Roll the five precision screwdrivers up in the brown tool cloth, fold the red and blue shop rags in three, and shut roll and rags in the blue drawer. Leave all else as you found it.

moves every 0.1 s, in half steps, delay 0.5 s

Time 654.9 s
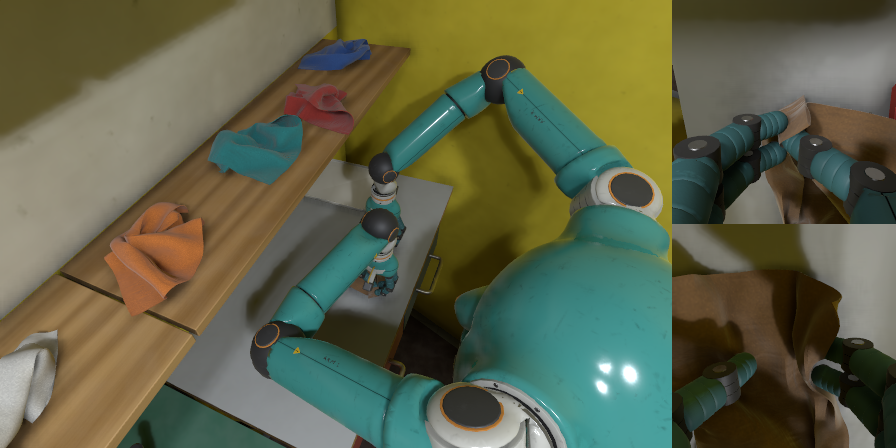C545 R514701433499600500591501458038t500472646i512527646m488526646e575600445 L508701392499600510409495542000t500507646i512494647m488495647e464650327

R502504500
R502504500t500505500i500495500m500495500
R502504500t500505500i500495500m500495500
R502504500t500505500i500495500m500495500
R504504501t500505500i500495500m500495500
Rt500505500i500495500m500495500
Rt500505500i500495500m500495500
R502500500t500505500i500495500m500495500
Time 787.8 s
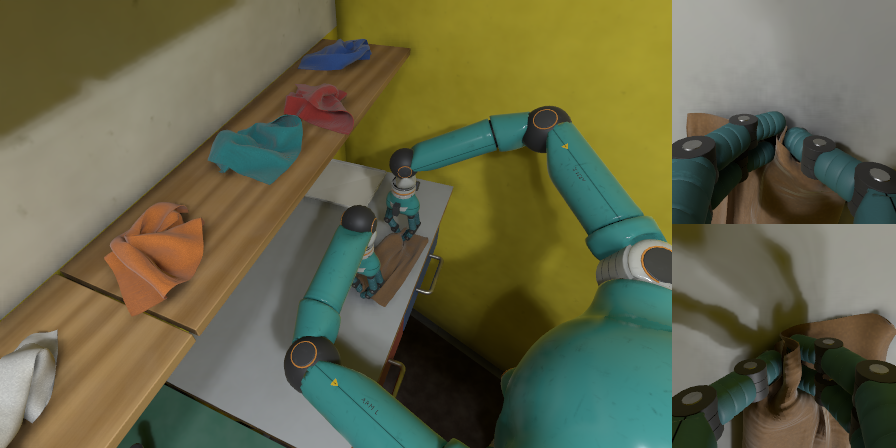C545 R528705441501600500585499448002t500491647i512509648m488511648e596619427 L499706394501600499415502552001t500508646i512493647m488487647e477656323

Lm500508498
Lt500492497i500506497m500505497
Lt500488495i500508496m500506496
Lt500486494i500510496m500508496
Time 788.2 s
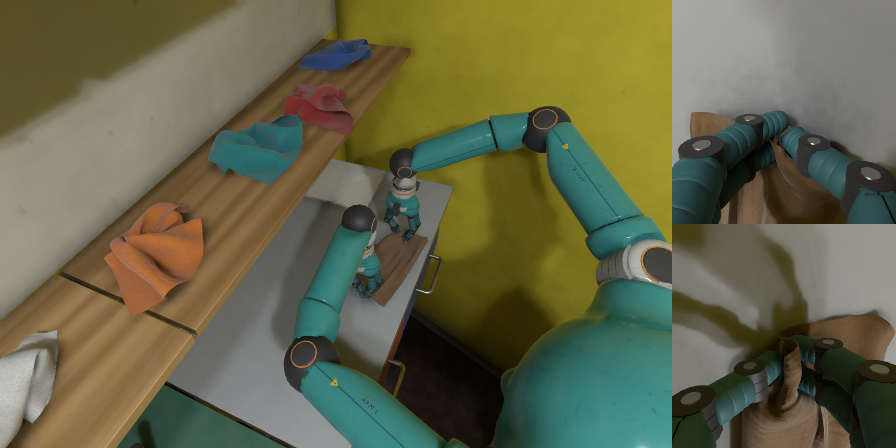C545 R528705441501600500585499448001t500492646i512510647m488510648e596619427 L499705394501600499415501552000t500507647i512495649m488491648e477655323

Lm500509496
hold
hold
hold
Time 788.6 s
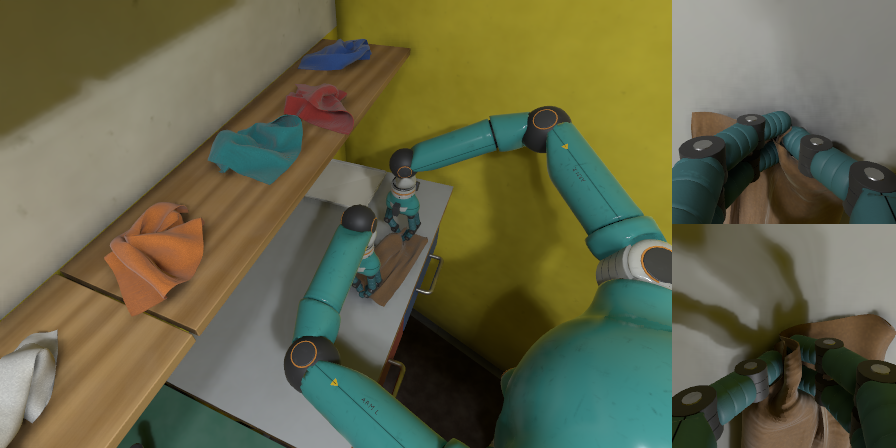C545 R528705441501600500585499448001t500492646i512510647m488511648e596619427 L499705394501600499415501552000t500508647i512496648m488493648e477656323

hold
hold
hold
hold
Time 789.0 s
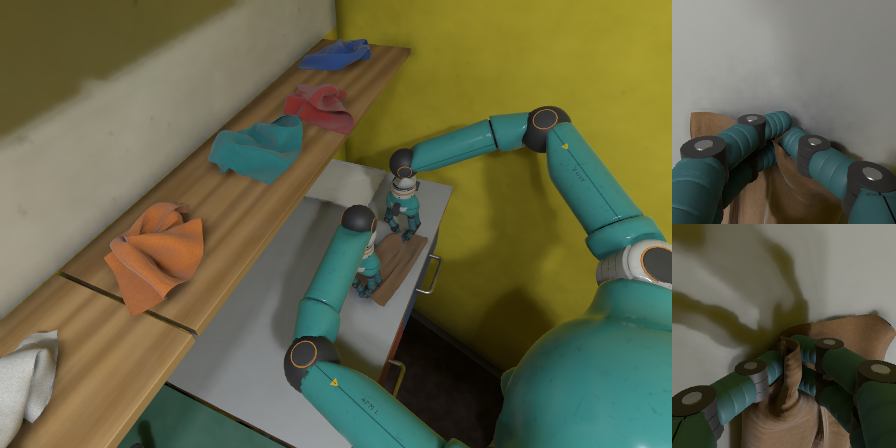C545 R528705441501600500585499448001t500492646i512510647m488511648e596619427 L499705394501600500415501552000t500507647i512497648m488493647e477656323

hold
hold
L502504500
hold
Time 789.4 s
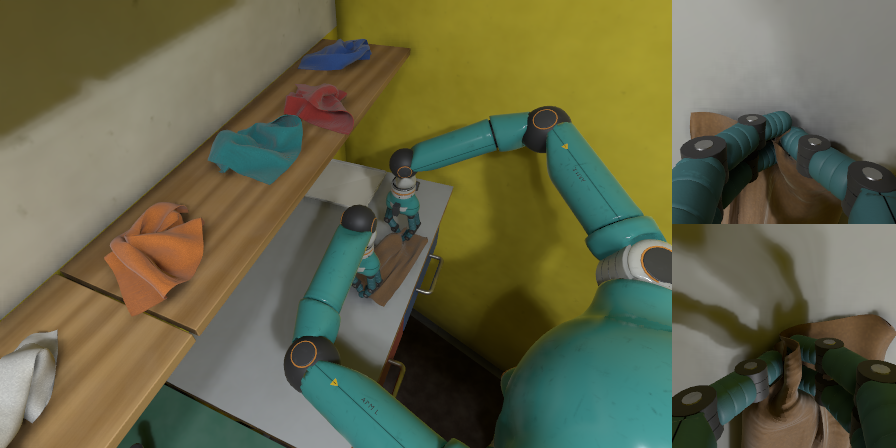C545 R528705441501600500585499448001t500492646i512510647m488511648e596619427 L499705394501600500415501552000t500507647i512497648m488493647e477656323

hold
hold
hold
hold
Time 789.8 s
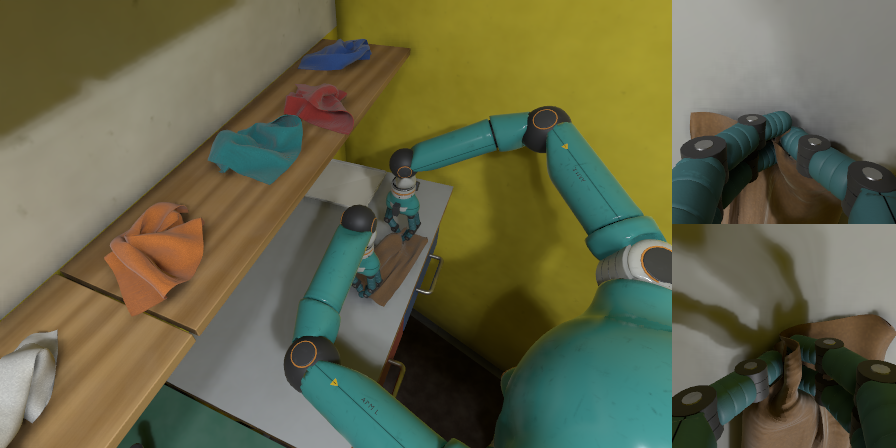C545 R528705441501600500585499448001t500492646i512510647m488511648e596619427 L499705394501600500415501552000t500507647i512497648m488493647e477656323

hold
L502504502
hold
hold
R500504502
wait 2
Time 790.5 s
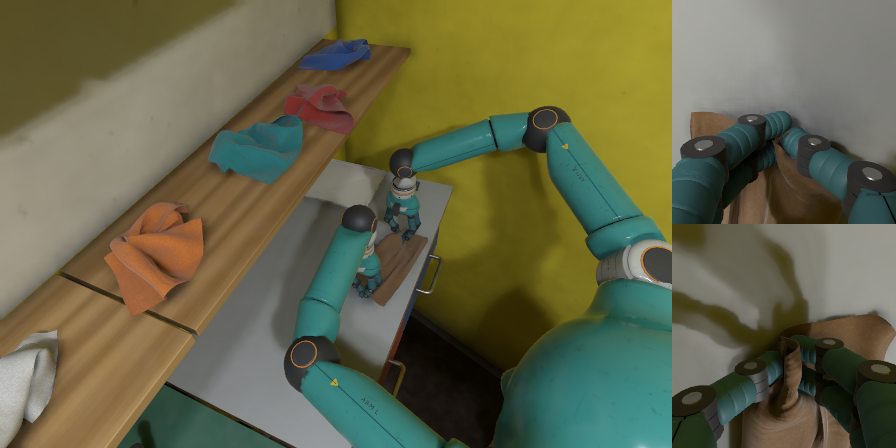C545 R528705441501600500585499448001t500492646i512510647m488511648e596619427 L499705394501600500415501552000t500507647i512497648m488493647e477656324

hold
hold
hold
hold
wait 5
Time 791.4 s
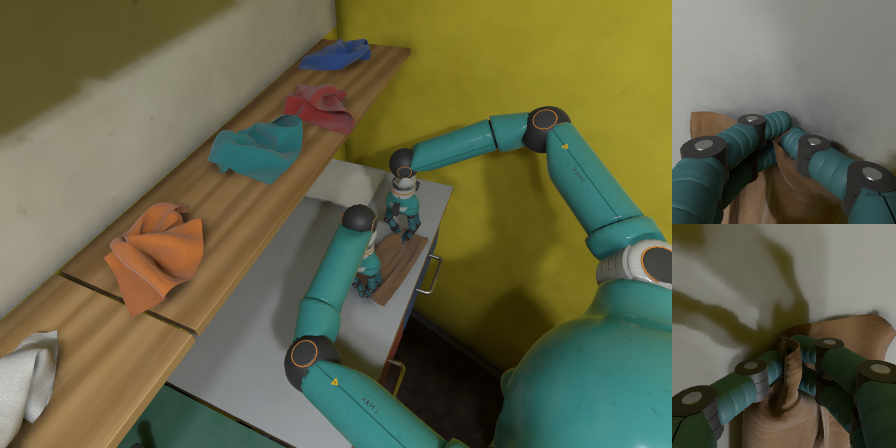C545 R528705441501600499585499448001t500492646i512510647m488511648e596620427 L499705394501600499415501552000t500506647i512497648m488493647e477655324

R502504502
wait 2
Lt500492496i500505497m500505497
L502502502t500511500i500487500m500488500
Lt500525500i500470500m500476500
Lt500537499i500467500m500471500
Lt500534498i500473499m500474499
Lt500523497i500475497m500481499
Lt500507499i500487498m500488499
Lt500499501i500495500m500494500
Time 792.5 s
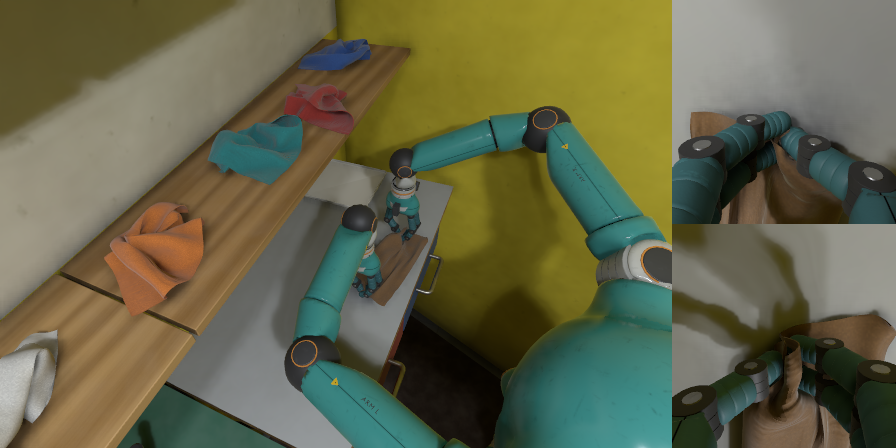C545 R528705441501600499585499448001t500492646i512510647m488511648e596620427 L499706394501600499415501552000t500507646i512495647m488491647e477656324

Li500501501m500499500
Li500502501
Lt500499500i500501500
Lt500495500i500503500m500504500
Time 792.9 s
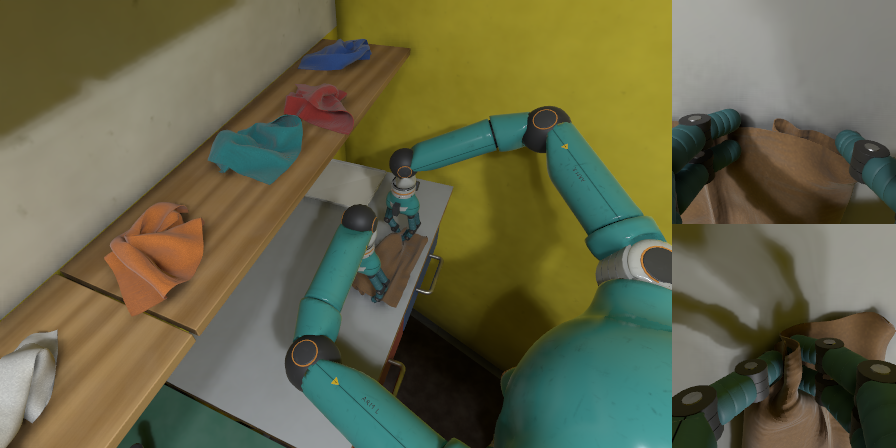C545 R528705441501600499585499448001t500492646i512510647m488511648e596620427 L500706394501600499415501552069t500546645i512460647m488460647e477656324

Lt500492500i500506500m500506500
Lt500492500i500506500m500506500
L500498500i500505500m500505500
Lt500496500i500504500m500504500
Li500503500m500504500
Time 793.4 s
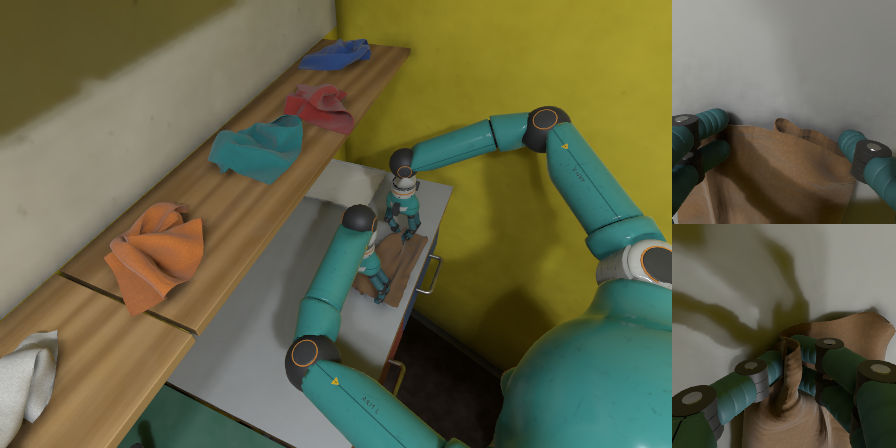C545 R528705441501600499585499448001t500492646i512510647m488511648e596620427 L500706394501600499415501552073t500546646i512455647m488455646e477656324

Li500503500
hold
Lt500499500i500502500m500502500
hold
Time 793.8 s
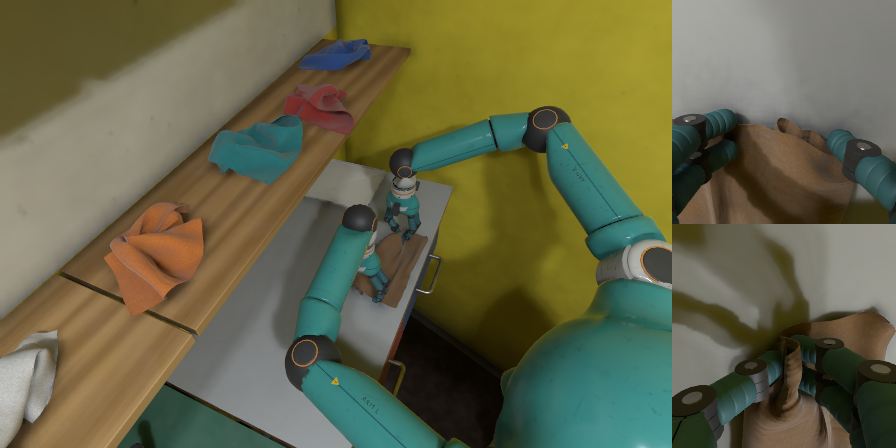C545 R528705441501600499585499448001t500492646i512510647m488511648e596620427 L500706394501600499415501552059t500537646i512461647m488462647e477656324

L500498500
Li500501500m500501500
hold
Li500501500
hold
L500500502t500499500
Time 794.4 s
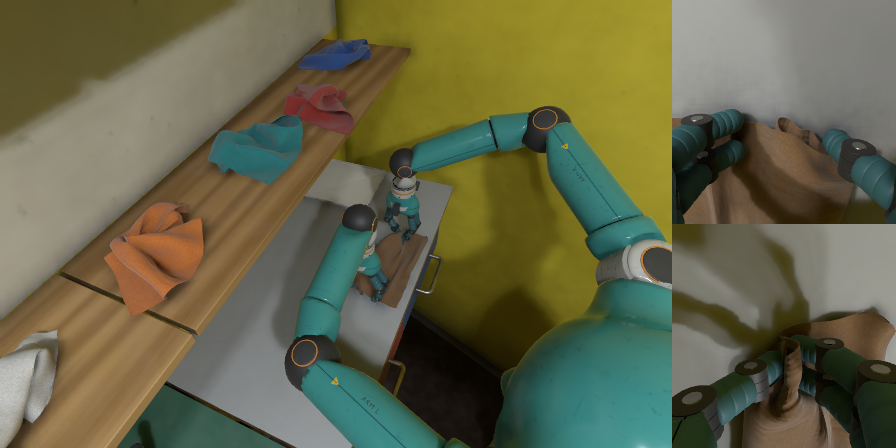C545 R528705441501600499585499448001t500492646i512510647m488511648e596620427 L500705394501600499415501552052t500535646i512465647m488466647e477655324

hold
Lm500501500
L500500500i500501500
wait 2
L498494502500502500500
L498488502500504500500t500504500i500496500m500496500
L500484502500506500500t500511500i500489500m500489500
L499482504500506500500t500516500i500485500m500484500
L499478504500508500500i500487500m500487500
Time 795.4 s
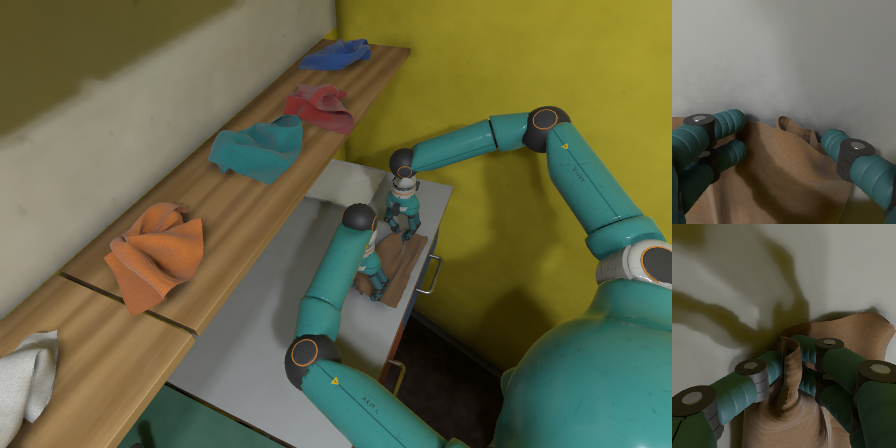C545 R528705441501600499585499448001t500492646i512510647m488511648e596620427 L500705394501600499415501552050t500534646i512467647m488467647e477655324

L499478506500508500500
L500486510
L502494514500502500500
L503500519
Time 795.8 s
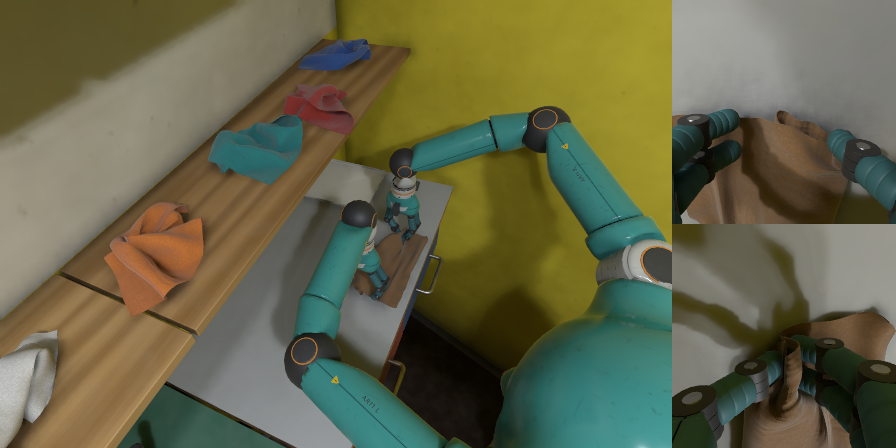C545 R528705441501600499585499448001t500492646i512510647m488511648e596620427 L499702395501600499416501555064t500541646i512460647m488461647e477654324

L504500523
L504502523
L505502521
L503502517
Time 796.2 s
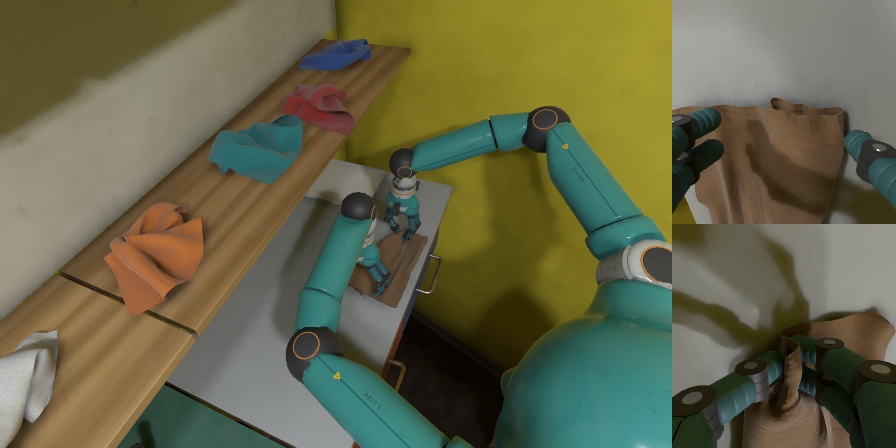C545 R528705441501600499585499448001t500492646i512510647m488511648e596620427 L499699396501600499419501558083t500550646i512450647m488451647e478651325

L502500512
hold
L500500502
hold
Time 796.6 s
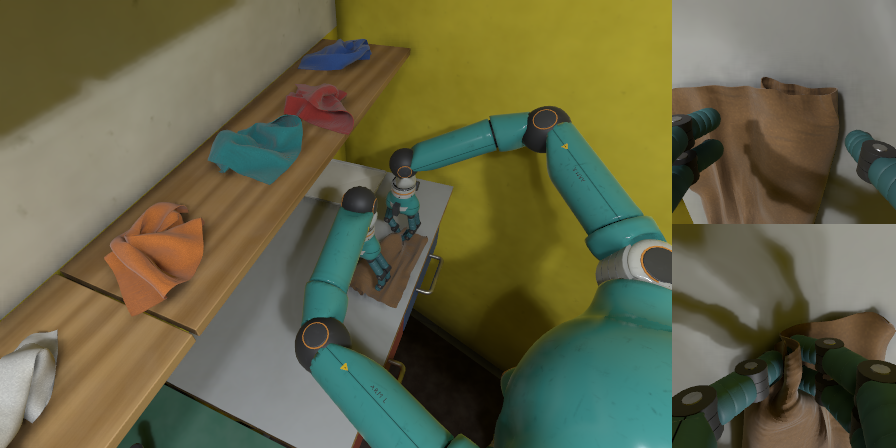C545 R528705441501600499585499448001t500492646i512510647m488511648e596620427 L500699401501600499419502559083t500550646i512450647m488451647e482650329

hold
L502506502500502500500
L501510504
L503516507498504500500
L505520509
L505524509500504500500
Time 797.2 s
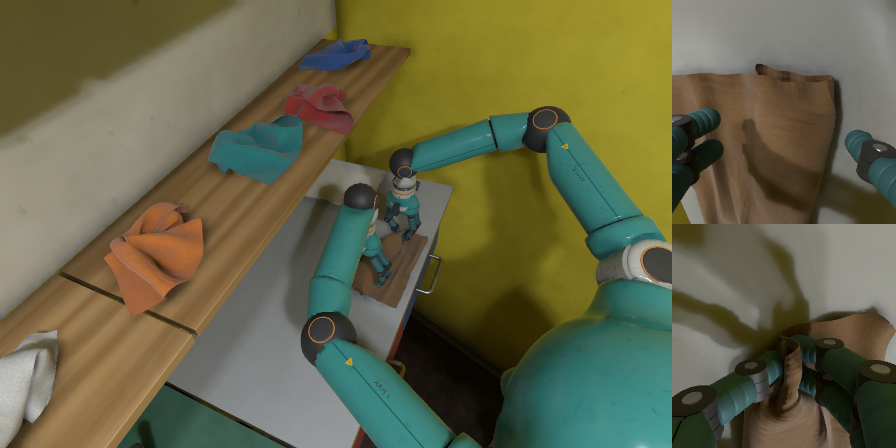C545 R528705441501600499585499448001t500492646i512510647m488511648e596620427 L501699403501600500419501559083t500550646i512450647m488451647e484650331

L503522509502504500500
L503518507500504500500
L501512504
L502506502500502500500
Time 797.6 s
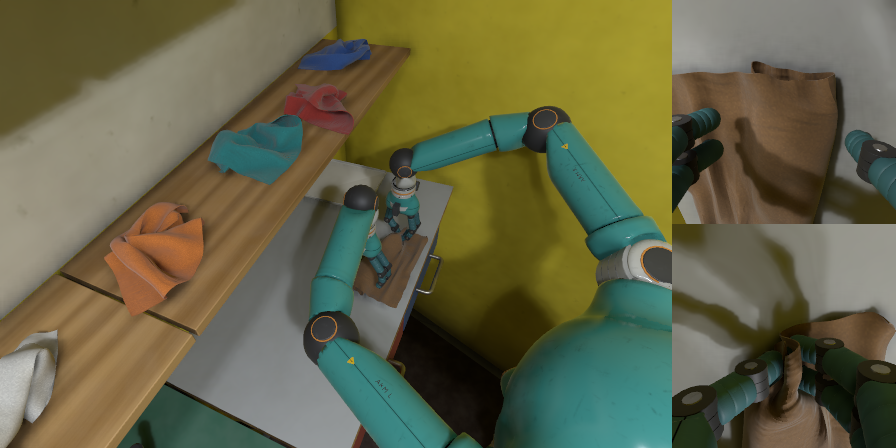C545 R528705441501600499585499448001t500492646i512510647m488511648e596620427 L501701404501600499420502560083t500550646i512450647m488451647e485651332

hold
hold
hold
Lt500494500i500504500m500505500
